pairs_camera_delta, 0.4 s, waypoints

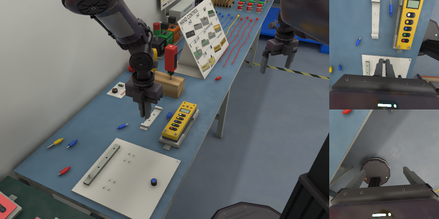R 450 -171 1092, 1 78 63, 94 -21 25, 110. L -64 15 901, 0 78 62, 90 27 -34, 8. Base. Camera 1493, -1 -78 -63

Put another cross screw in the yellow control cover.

R: position x=+0 y=+0 z=+0 rotation rx=+0.0 ry=+0.0 rz=+0.1 | L: position x=+115 y=-62 z=+76 rotation rx=+0.0 ry=+0.0 rz=-0.1 grip=-8 | base forward=+0 left=+0 turn_left=+0.0
